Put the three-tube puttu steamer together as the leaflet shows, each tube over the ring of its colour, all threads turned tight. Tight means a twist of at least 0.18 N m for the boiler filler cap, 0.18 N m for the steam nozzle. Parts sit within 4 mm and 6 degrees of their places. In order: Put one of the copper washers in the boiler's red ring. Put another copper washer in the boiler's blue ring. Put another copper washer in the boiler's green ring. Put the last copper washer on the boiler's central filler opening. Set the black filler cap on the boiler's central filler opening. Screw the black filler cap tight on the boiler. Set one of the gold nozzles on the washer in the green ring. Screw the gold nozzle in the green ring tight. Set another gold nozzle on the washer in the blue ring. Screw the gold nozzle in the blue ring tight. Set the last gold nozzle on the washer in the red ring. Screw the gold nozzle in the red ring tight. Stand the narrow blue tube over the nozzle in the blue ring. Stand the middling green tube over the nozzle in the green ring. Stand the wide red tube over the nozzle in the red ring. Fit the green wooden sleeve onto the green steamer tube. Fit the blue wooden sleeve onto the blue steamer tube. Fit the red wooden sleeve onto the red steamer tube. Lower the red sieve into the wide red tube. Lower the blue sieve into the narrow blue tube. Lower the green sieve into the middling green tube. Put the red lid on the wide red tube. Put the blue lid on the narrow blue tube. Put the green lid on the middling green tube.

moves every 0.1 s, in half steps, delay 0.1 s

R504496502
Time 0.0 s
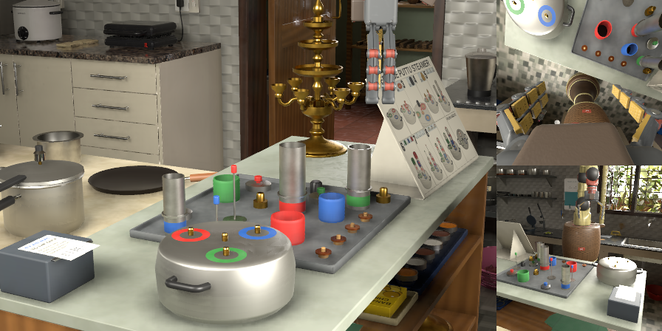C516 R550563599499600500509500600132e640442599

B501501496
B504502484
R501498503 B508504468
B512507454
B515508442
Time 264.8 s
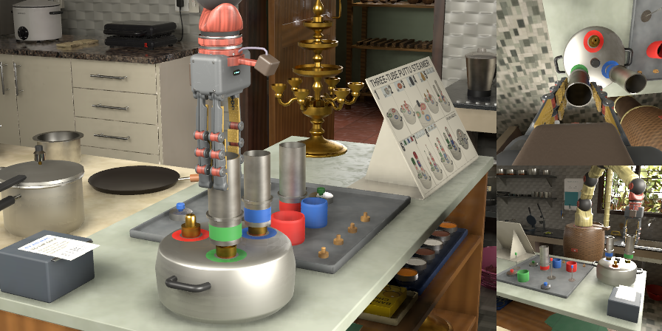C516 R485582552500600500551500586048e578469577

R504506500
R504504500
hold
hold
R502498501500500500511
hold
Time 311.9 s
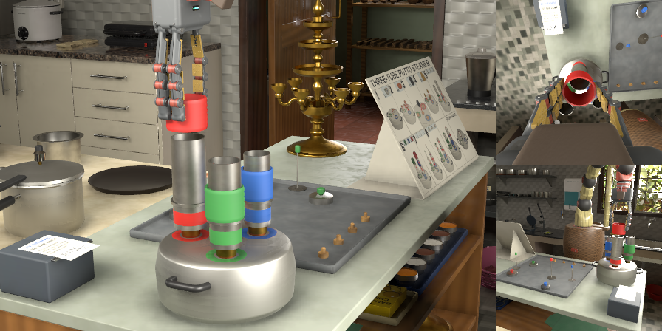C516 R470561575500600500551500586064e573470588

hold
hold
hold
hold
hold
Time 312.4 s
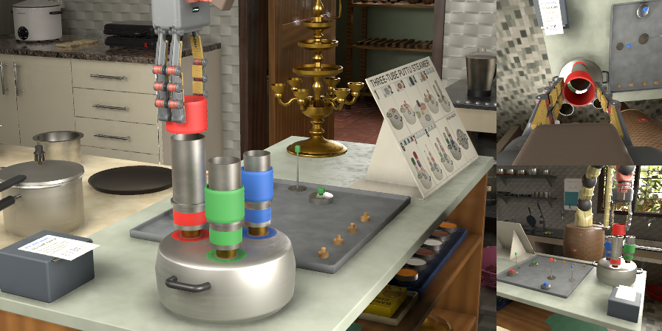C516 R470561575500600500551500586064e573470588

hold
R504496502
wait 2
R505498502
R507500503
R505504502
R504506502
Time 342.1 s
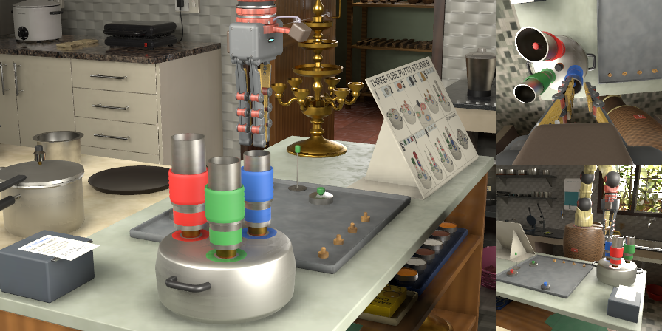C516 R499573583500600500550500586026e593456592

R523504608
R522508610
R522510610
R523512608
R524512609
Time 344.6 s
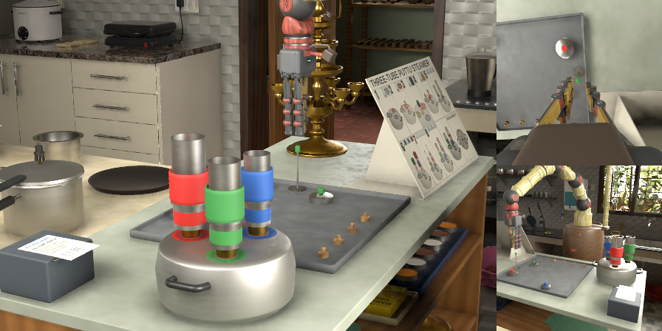C516 R523602717500600499551501586026e589480656

R502502496
hold
hold
hold
hold
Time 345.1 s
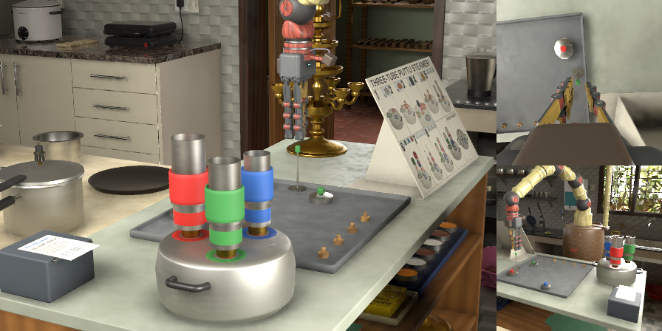C516 R523604717500600500551500586026e589481656

hold
hold
R500496496
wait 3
R502514496
R500530496
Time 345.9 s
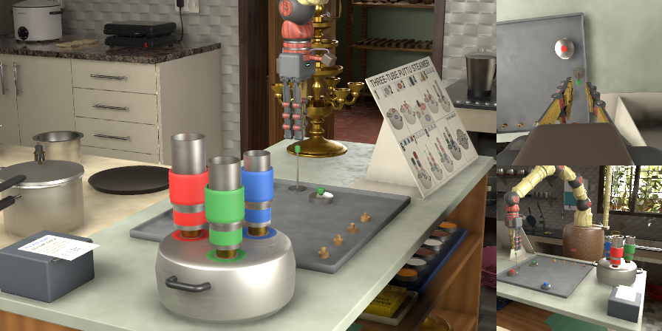C516 R522604717500600500551500586026e589481656

R500536496
R501528498
R503516499
hold
hold
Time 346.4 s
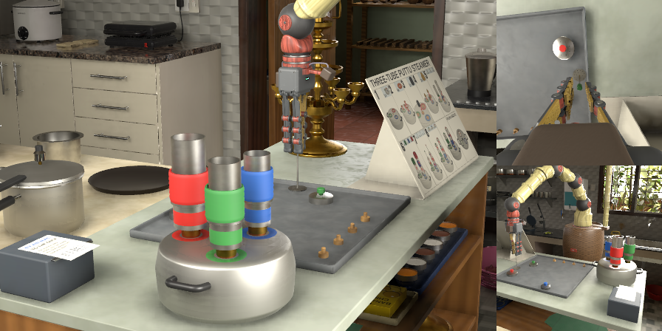C516 R522612717500600500551500586026e587485657

R501494498500500500481
R501496498
hold
hold
hold
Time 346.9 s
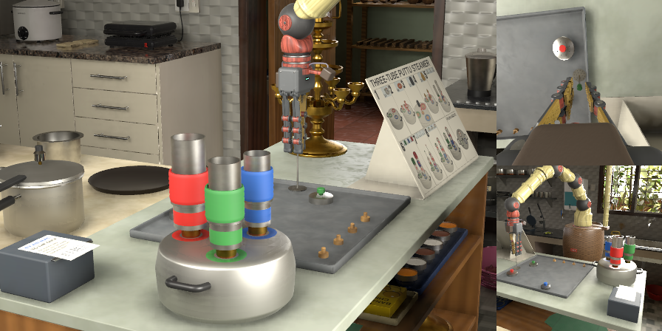C516 R522611717500600500551500586026e587485657

hold
hold
hold
hold
hold
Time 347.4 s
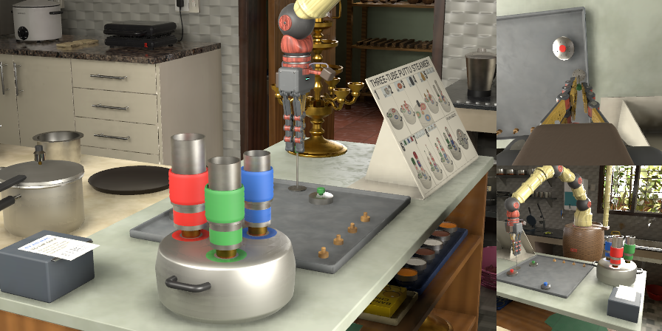C516 R522611717500600500551500586010e587485657

hold
hold
R500480491
R498462480
R491446455
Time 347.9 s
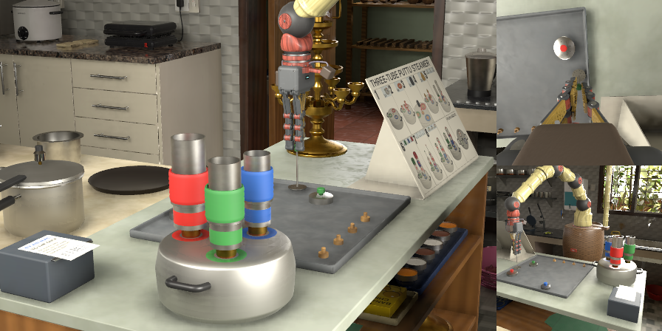C516 R522609716500600500551500586009e587484657

R487442429
R482440411
R479442403
R477446403
R478448401
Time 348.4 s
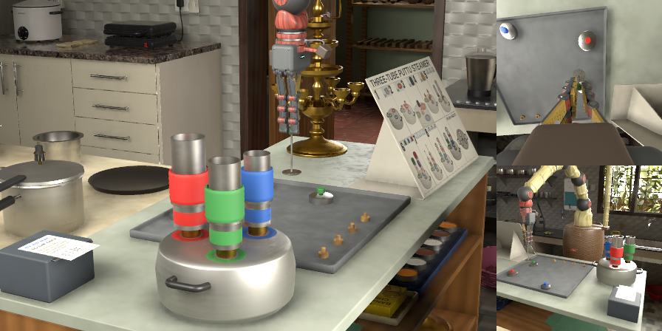C516 R517595695500600501551500586009e590472644

R478450401
R478448401
R479450399
R480450400
R480452400
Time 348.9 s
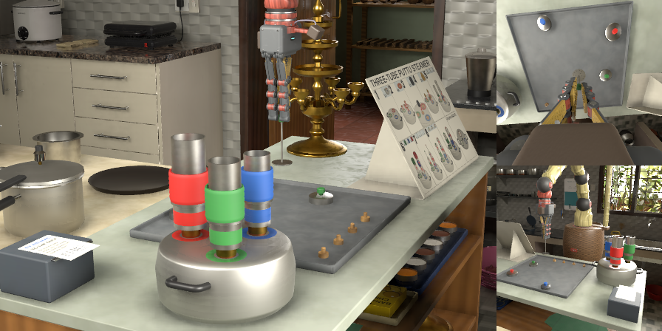C516 R511582668500600501551499586009e592462628

R478452401
R478452401
R479452399
R479452399
R480454400
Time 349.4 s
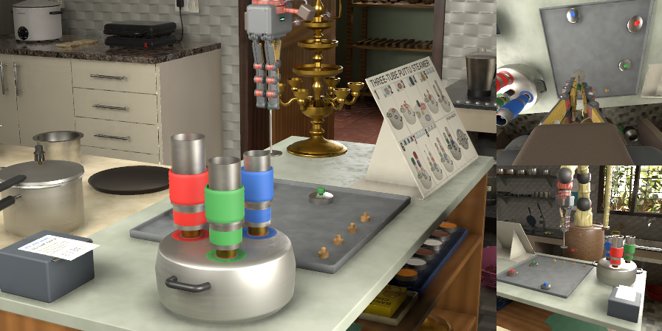C516 R505570641500600501551500586009e595456615

R479454399
R479454399
R479454399
R479456399
R479456399
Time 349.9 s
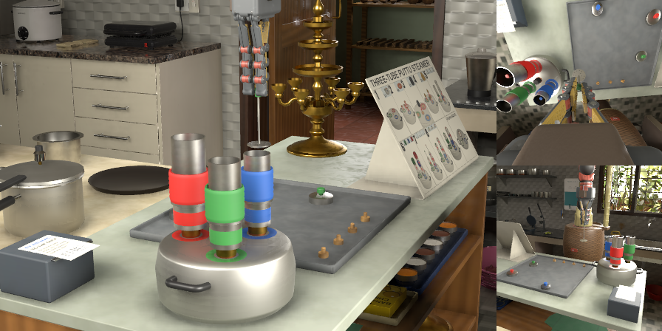C516 R499559613500600500551500586009e596453604

R479456399
R479458399
R479460397
R479462397
R478464396500500500500
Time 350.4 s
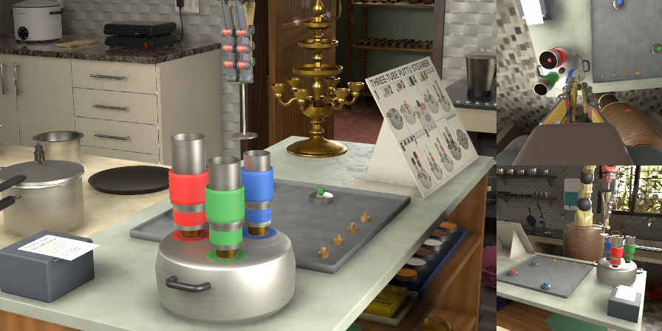C516 R492549585500600500551500586009e594453594

R478468395
R480474395
R481484404
R485494419
R490508448
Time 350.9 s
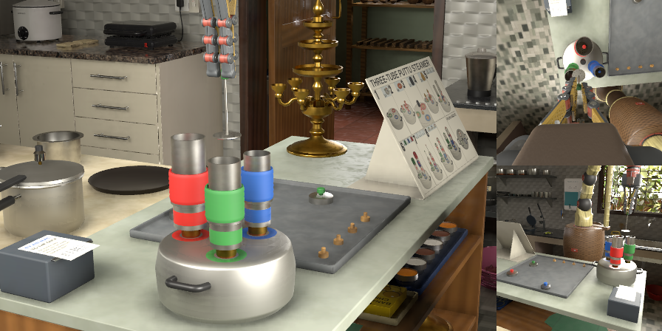C516 R486543558501600501551499586009e588457583

R499518473
R503518493
R504508500
R504500502
hold
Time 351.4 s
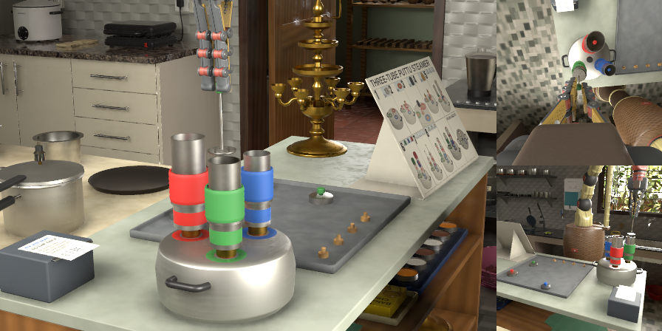C516 R485547552500600500551500586009e585460579

hold
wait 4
R505496502
R507496505
hold
hold
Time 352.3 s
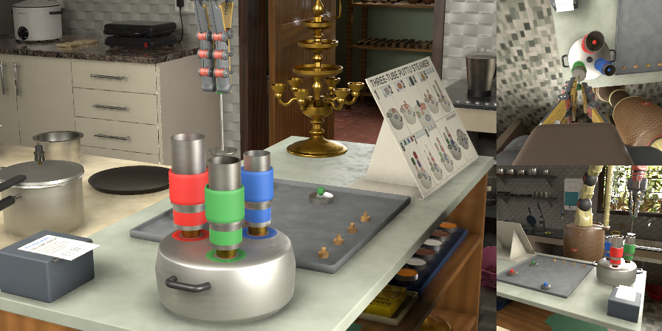C516 R485547553500600500551500586009e585460579

hold
hold
R506502501
R506506501
R506506501
R504506500
